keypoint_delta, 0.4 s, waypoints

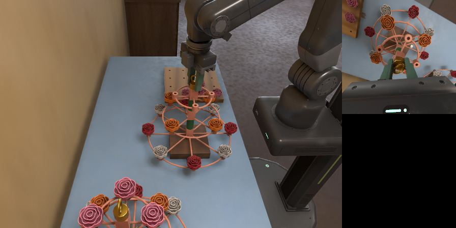R 82 443 616, 0 100 0, 51 0 -86, 27. Base. Camera 727, 1 68 73, 100 -2 0

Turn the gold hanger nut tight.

R500500500494501511506501490 B500500500
